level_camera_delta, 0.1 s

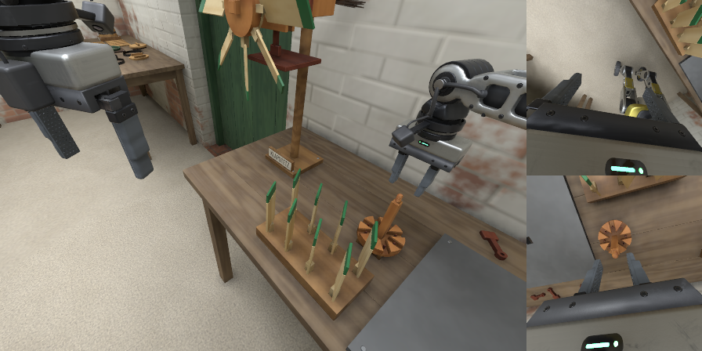R 303 327 374, 0 100 0, -62 0 78, 44. L -196 163 237, 0 100 0, 94 0 -34, 110. Base. Camera 540, 0 63 77, 100 0 0

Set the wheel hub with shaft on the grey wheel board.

R504513504500502499500 L500500500
